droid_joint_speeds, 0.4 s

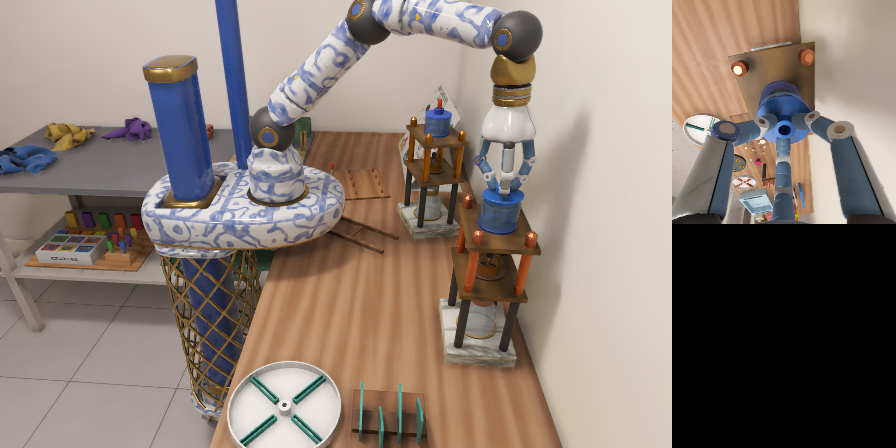R joints 2 39 -52 68 30 80 -8, 534 -287 375, 8 -7 -99, 75 -65 11, 20, tips 0 -17 146, 16 9 146, -16 8 146. Torso joints 586. Base. Camera 287 -1049 762, -6 85 -53, 100 7 -1

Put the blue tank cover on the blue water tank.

[0.01, 0.01, 0.01, 0.02, 0.00, 0.00, 0.00, 0.96, 0.000, 0.000, 0.000, 0.000, 0.000, 0.000, 0.000, 0.000, 0.000, 0.000, 0.000, 0.000, 0.000]
